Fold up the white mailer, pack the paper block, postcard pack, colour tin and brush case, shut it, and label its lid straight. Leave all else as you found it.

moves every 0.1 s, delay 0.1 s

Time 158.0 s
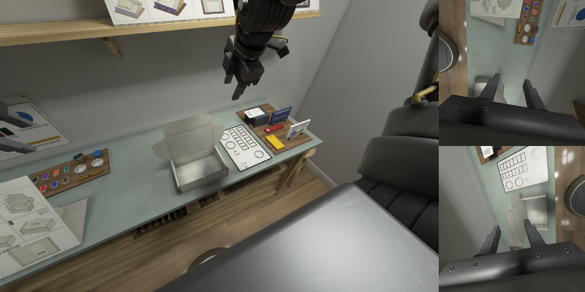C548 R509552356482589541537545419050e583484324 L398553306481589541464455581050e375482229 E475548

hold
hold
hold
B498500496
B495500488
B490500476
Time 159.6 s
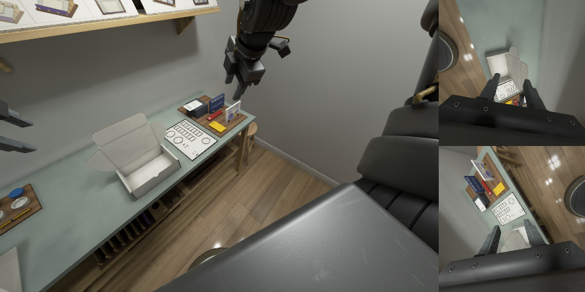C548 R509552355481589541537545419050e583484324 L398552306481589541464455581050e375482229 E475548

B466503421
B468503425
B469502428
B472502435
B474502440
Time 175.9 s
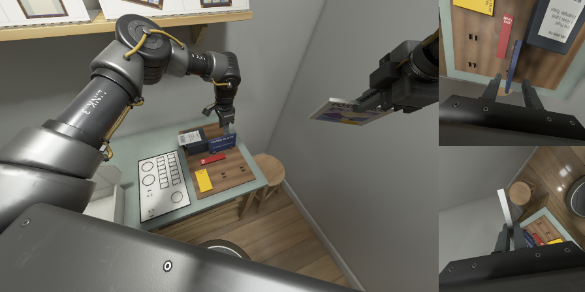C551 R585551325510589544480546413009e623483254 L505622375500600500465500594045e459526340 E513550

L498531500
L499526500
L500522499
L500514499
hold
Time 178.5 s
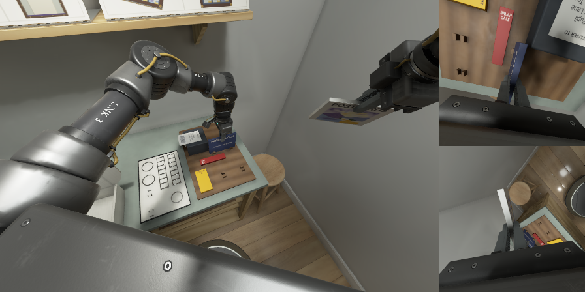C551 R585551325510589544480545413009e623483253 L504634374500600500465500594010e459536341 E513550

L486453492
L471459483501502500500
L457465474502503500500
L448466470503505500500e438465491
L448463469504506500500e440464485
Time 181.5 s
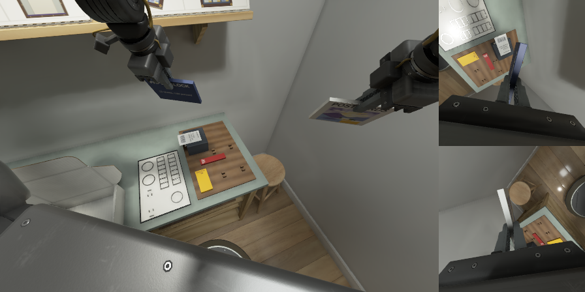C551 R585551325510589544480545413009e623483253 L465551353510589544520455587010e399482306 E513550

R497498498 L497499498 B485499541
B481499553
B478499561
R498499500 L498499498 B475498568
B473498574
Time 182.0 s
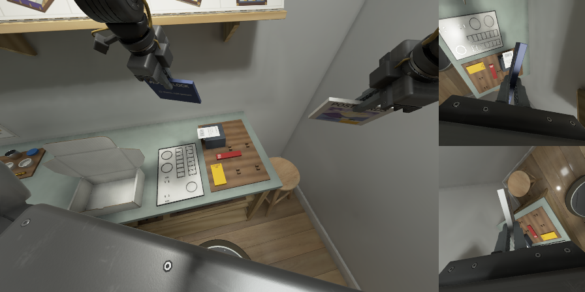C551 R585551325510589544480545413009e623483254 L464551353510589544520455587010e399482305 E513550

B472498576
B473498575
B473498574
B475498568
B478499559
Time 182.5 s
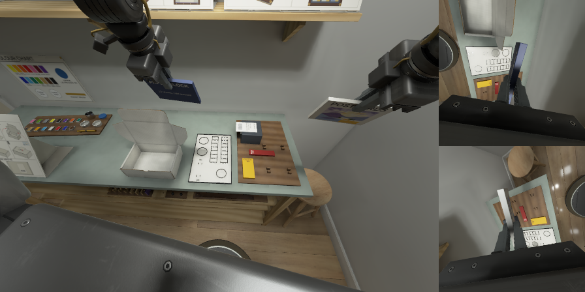C551 R585551325510589544480545413009e623483254 L464551353510589544520455587010e399482305 E513550

B482499549
R503500500 B486499538
L503500501 B490499527
R502500500 L502500501 B496500512
L503500502 B500500508
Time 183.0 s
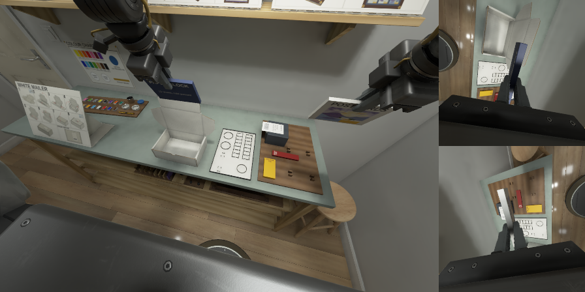C551 R585551325510589544480546413009e623483254 L464551353511589544520455587010e399482306 E513550

R502501500 B502500515
R501501501 L501500501 B504500529
L497500500 B506500543
R496498501 B507500553
R496499501 B508500562
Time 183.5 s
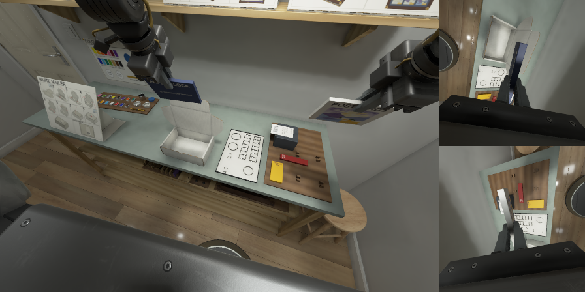C551 R585551325510589544480546413009e623483254 L464551353510589544520455587010e398482306 E513550

L498500500 B509500569
R500500500 B510500576
B511500579
B511500578
B510500576
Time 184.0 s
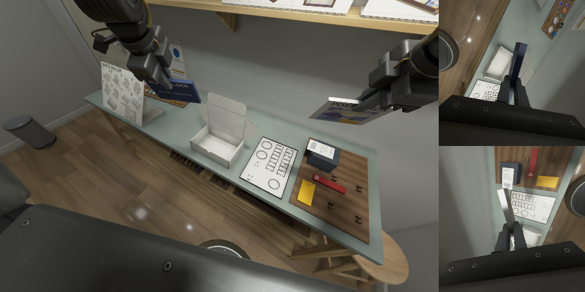C551 R585551325510589544480545413009e623483254 L464551353510589544520455587010e398482306 E513550

L499500499 B510500572
B509500565
B508500556
B506500546
L502499499 B505500534
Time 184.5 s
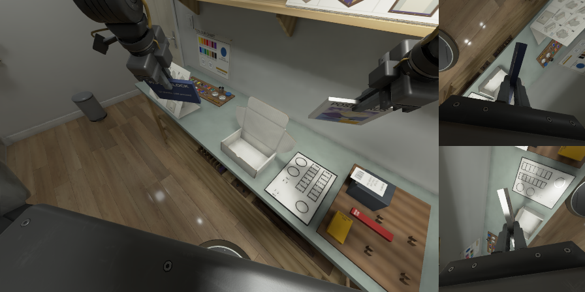C551 R585551325510589544480545413009e623483254 L464551353510589544520455587010e399482305 E513550

R501499498 B503500520
hold
R503500498 L502499499
hold
R501500499
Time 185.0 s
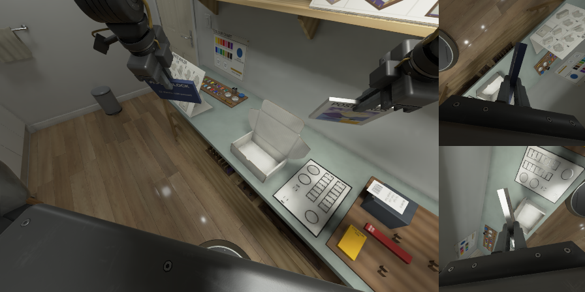C551 R585551325510589544480546413009e623483254 L465551353510589544520455587010e399482306 E513550

hold
hold
hold
hold
hold
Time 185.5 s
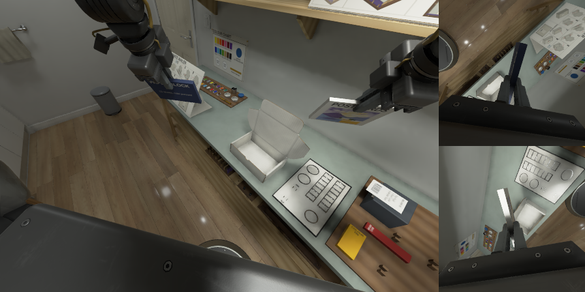C551 R585551325510589544480545413009e624483253 L465551353510589544520455587010e399482306 E513550

L524515506500507500500
L547530513500514500500
L561540518500519500500
L564540518500519500500e543519536
L563540517501519499500e544521533
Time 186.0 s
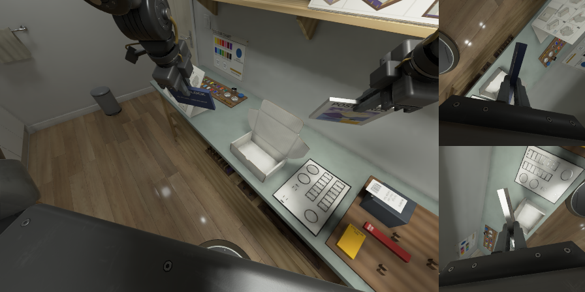C551 R585551325510589544480546413009e624483254 L479561357516589542533455583010e409486316 E513550

L562539515501519499500e545524531
L561539515501520499500e545529529
L560539515501519499500e545531526
L560539515501518499500e545532522
L559540513501517499500e546533519
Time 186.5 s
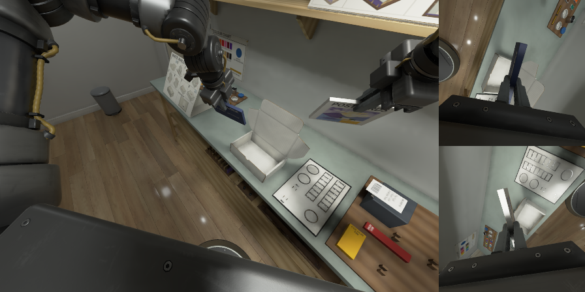C551 R585551325510589544480546413009e624483254 L509580365529589534558455568010e432498330 E513550

L556541508501514499500
L552542502502511498500
L548543495503507497500
L544545491503504496500
L542546487503502495500e536535503
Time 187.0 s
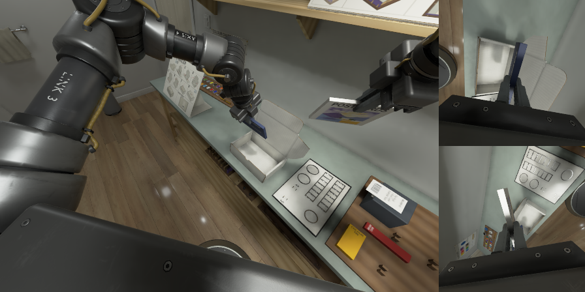C551 R585551325510589544480546413009e623483254 L536601368537588529570453554010e454515337 E513550

L538544486503501495500e534535501
L525529490
L510512495
hold
hold
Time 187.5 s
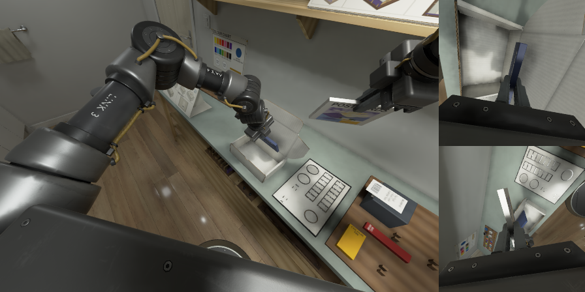C551 R585551325510589544480545413009e623483254 L550618363542585531568447551010e466529338 E513550

hold
hold
hold
L501499501
hold
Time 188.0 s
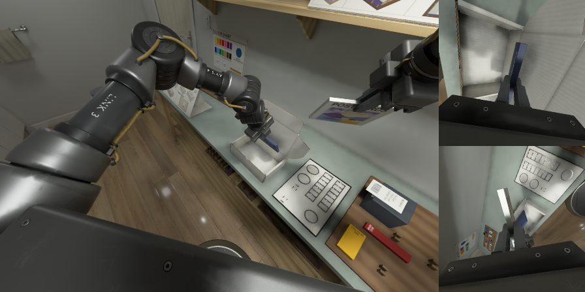C551 R585551325510589544480545413009e623483254 L550618363543585531568447551010e466529338 E513550

hold
hold
hold
L501514500501500499500
L502528500502500498500
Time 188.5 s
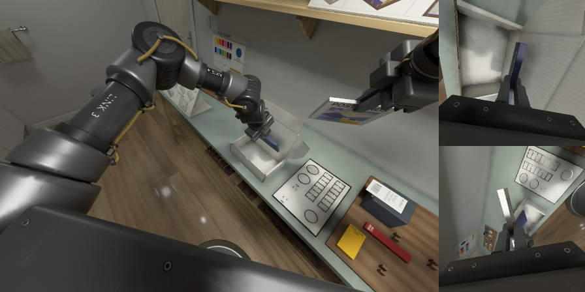C551 R585551325510589544480545413009e623483254 L551618363543585531568447551010e467529338 E513550

L503536499503500498500
L503535500503500497500
L503532500e505524501
L502528500501500498500
L503522501
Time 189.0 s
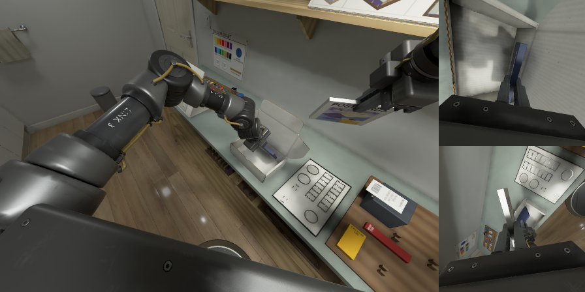C551 R585551325510589544480545413009e623483253 L552635363546582534566443549010e468541339 E513550

L502518501500499500535
L501510501
L500504500500500500500
hold
L500499500
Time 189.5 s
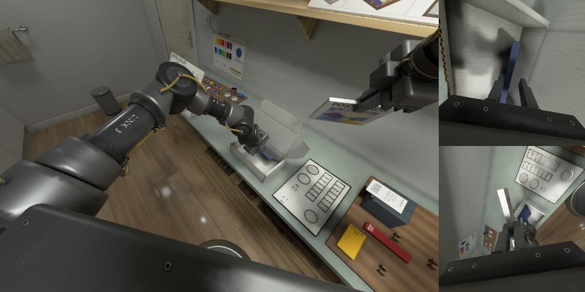C551 R585551325510589544480545413009e623483254 L553641364546582534566443549039e470547339 E513550

hold
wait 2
L499501500500500500520
L499510499497500504500
L498521498494500508527
L497526497492500512500e518520492
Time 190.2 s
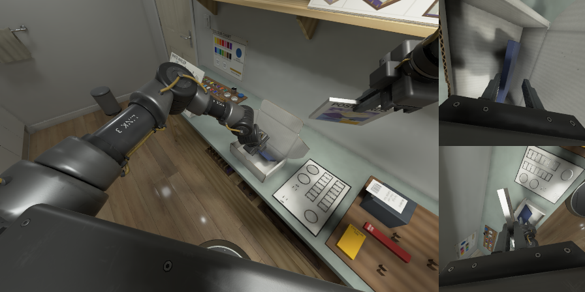C551 R585551325510589544480546413009e623483254 L553642364545583533567444550051e471548339 E513550

L495527497490500514500e520525490
L494524496489500514500
L494520495489500514500
L492511493491500512500
L490503492494499509500
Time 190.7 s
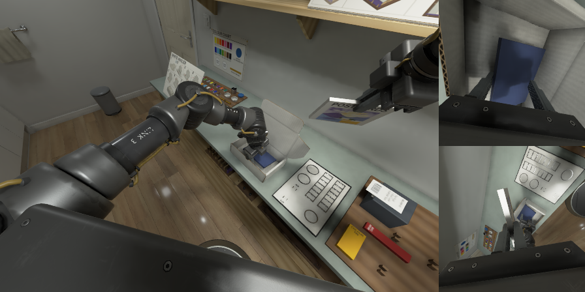C551 R585551325510589544480545413009e623483254 L551654362525595518577469556072e482557333 E513550

L492501494497500505500
hold
L499500500500500500500
L499499500
hold
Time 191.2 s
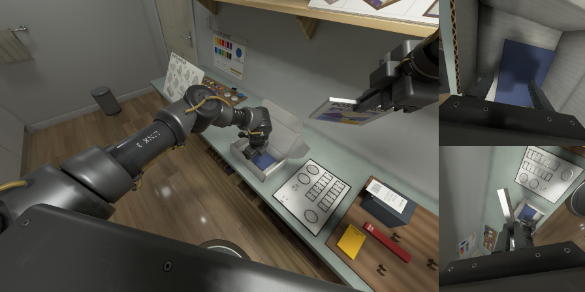C551 R585551325510589544480545413009e623483254 L548655360517598513579479558072e486558331 E513550

hold
L499478498498500503488
L497457498496500505500
L495442499495500506500
L490442501496500505500
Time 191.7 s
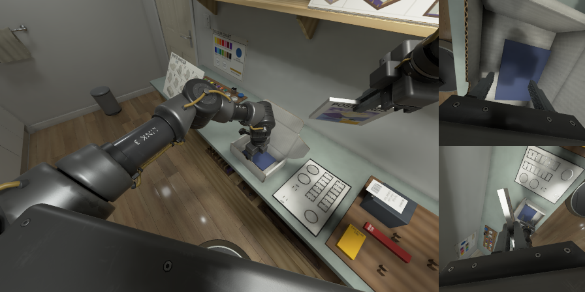C551 R585551325510589544480545413009e623483253 L548647360514598511579483559072e486552331 E513550

L482439509499500501500e479453508
R496503501500502500500 L473439517502500497500e461451514
R482520508500511500500 L464439522505499494500
R465540515500520499500 L460439522506498493490
R455554520500526499500e435497566 L456442517506496493500
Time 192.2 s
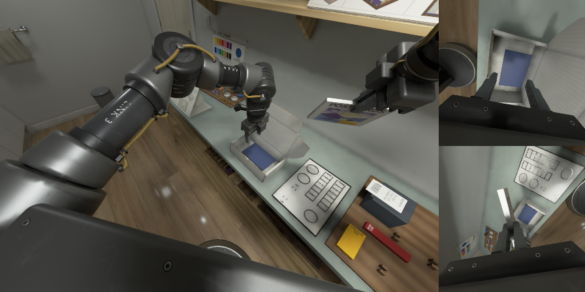C550 R583554326512589544475546415009e620482257 L537618365514598512579482559060e473530336 E513550

R453555521500527500500e424500563 L453445511505493494500
R455555520500527500500e422511560 L449447500505489495500
R458554518501526500500e427525557 L447449491505486496500
R464554521501523500500e435537552 L445451484504483496500
R470552527502519499500e445542544 L443452482504482497500
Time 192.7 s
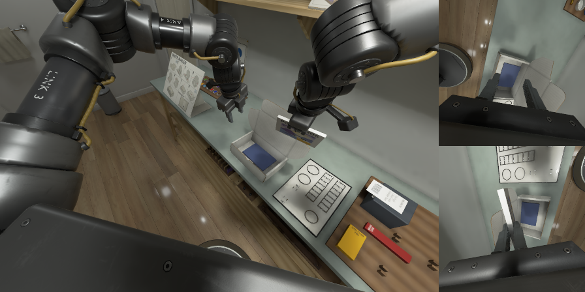C551 R562581336531589534441546433009e586486288 L515591368521595524567468567050e442512337 E513550

R478551534502512498500e454545536 L441454482504481498500
R485549539503507497500 L441454482504481498500e450461468
R492547544504503496500e471552527 L441453481504481498500e452457459
R496543542504501496500e476550522 L442452479503481498500e454457453
R500527528503500497500 L442453479503481498500e457461448
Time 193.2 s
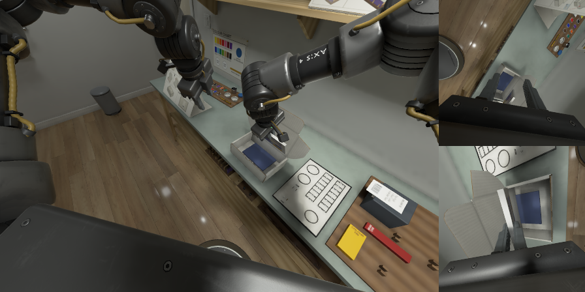C551 R551606353541587529431550448009e564509306 L486568360517591537542459581050e415494324 E513550

R501510513 L445456481503482498500e460468449
L464472487502488498500e475483467
L485488493
L498499500
R503501502
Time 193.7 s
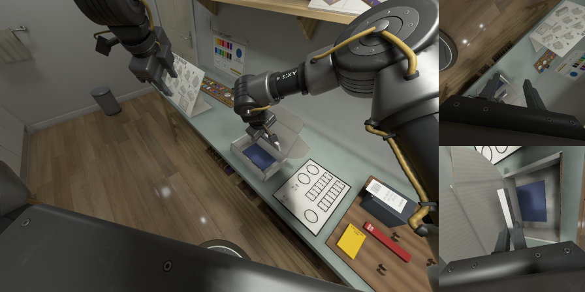C550 R551613361543585532432553450009e560518311 L465552353512589545520454586050e399483307 E513550

L501500502500499501500
hold
hold
hold
hold
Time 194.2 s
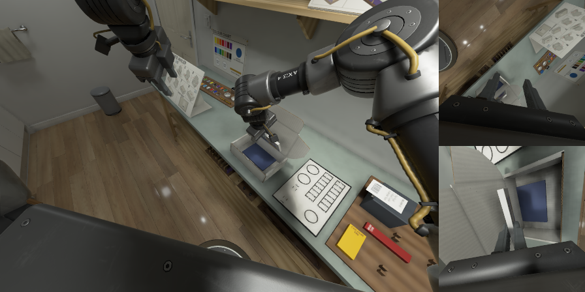C551 R551613360543585532432553450009e560518310 L465552353510589545520454586050e399482306 E513550

hold
R498500501 L500501501
hold
R497499500
hold
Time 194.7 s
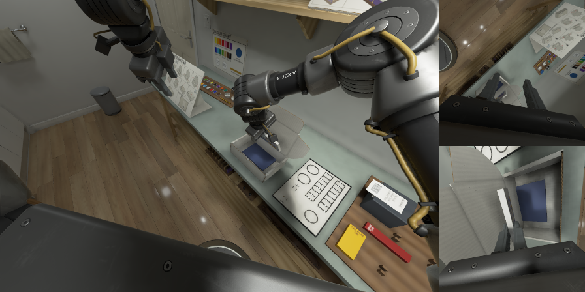C551 R550613361543585532432553449009e559518310 L465552353510589545520454587050e399482306 E513550

R500500500
hold
R501501500
R501512501501500499500
R502525503
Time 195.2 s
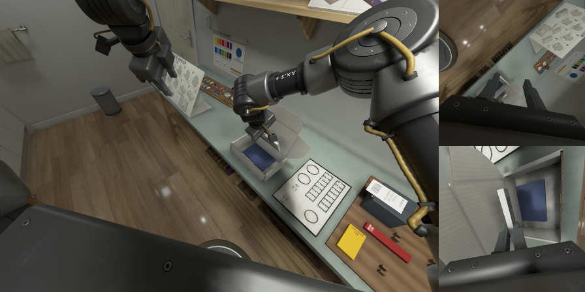C551 R550613361543585532432553450009e559518310 L465552353510589545520454587050e399482306 E513550

R503534504502500498500e501533509
R504535504502500498500e500536509
R504533503502500498500
R503528503502500498500e498529505
R502522502e502526504
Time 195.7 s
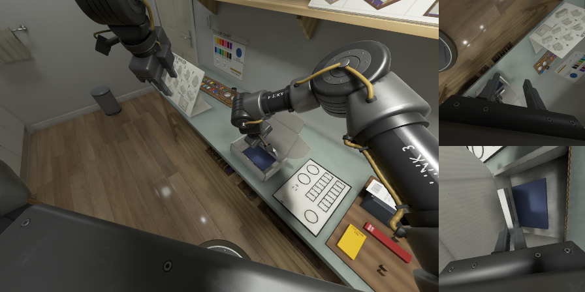C551 R552628362545583533433556451009e558532313 L465552353510589545520454587050e399482306 E513550

R502518502500500500536e505522503
R502511501500500500500e503511501
hold
hold
hold
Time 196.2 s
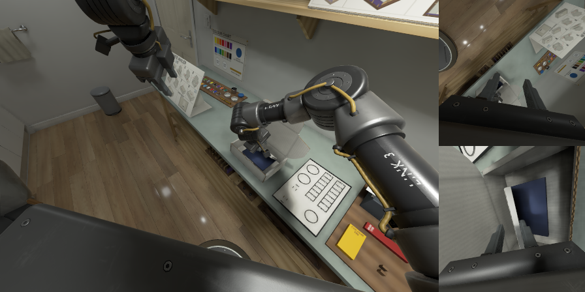C551 R552636363546582534434557452040e559540315 L465552353510589545520454587050e399482306 E513550

R500499500
hold
hold
R500501500500500500520
R501511500497500503500
R501522500495500507527
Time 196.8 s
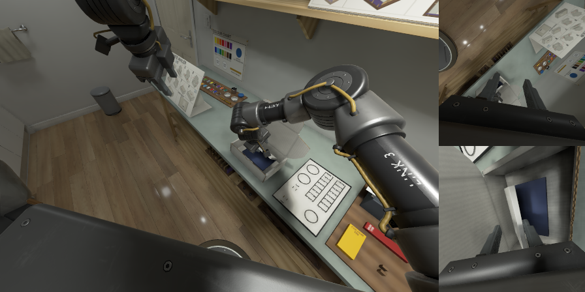C551 R552636363546582534434557452045e559540315 L465552353510589545520454587050e399482306 E513550

R501529500492500511500e522521502
R499529499491500513500e527523502
R498527498490500514500e527524499
R495525496490499515500e524521499
R492515494491500513500
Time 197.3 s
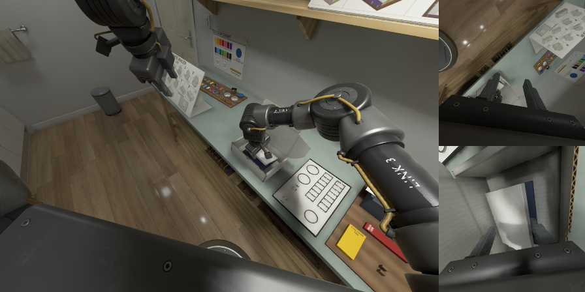C551 R552648363531592523426538445072e568550315 L465552353510589545520454587050e399482306 E513550

R489507491492500510500
R491500493495500506500
hold
hold
hold
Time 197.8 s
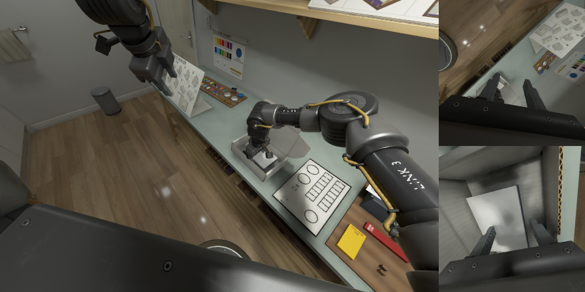C551 R549652360517598512421521442072e574553315 L465552353510589545520454587050e399482306 E513550

hold
hold
hold
R500500499
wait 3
R499477499498500503488
R497454497496500506500
R498438494496500506500
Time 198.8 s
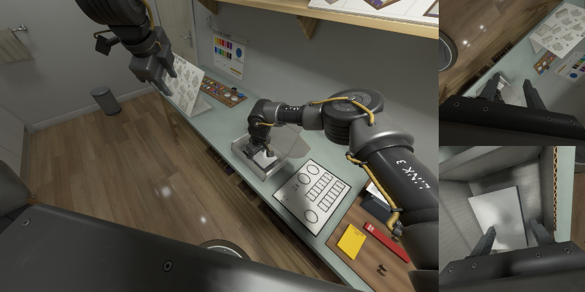C551 R548647360514598511421518442064e575551314 L465552353510589545520454587050e399482306 E513550

R500439487497500504500e518455494
R506439476500500500500e520444489
R512438465503500496500e520435483
R518438458505498493500e519432477
R521437457506496492490e517433472
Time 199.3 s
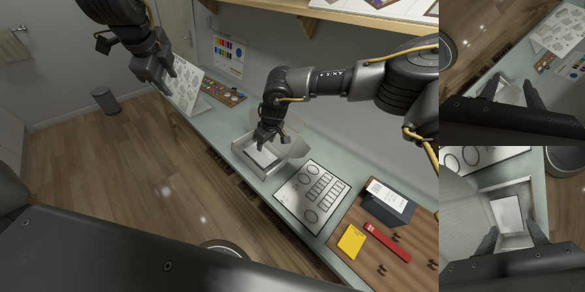C551 R550617350513598512421518441060e585526310 L465552353510589545520454587050e399482306 E513550

R527435461506491492500e520435465
R531435468506486493500e522434456
R536434475506480494500e531439447
R539434480506477495500e540449441
R541433482506474496500e549462435
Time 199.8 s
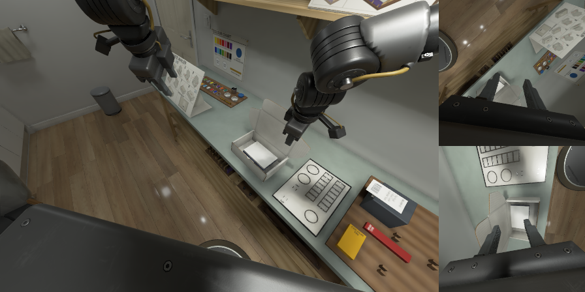C551 R565585334520594527439534429050e596494291 L465552353510589545520454587050e400482306 E513550

R541433483506473496500e551473431
R540433484506473496500e550483429
R537437485506474496500e545492433
R524459490503483497500
R510484496501493498500
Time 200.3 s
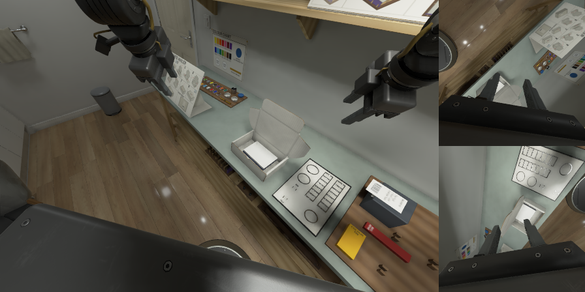C551 R583553326510589544477545414050e620482258 L465552353510589545520454586050e399482307 E513550

R501498501
hold
hold
hold
R501500498
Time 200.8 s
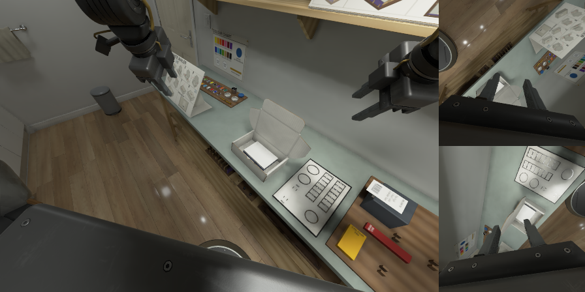C551 R585552325510589544480545413050e623482253 L465552353510589545520454587050e400482306 E513550

R501500498
hold
hold
hold
hold
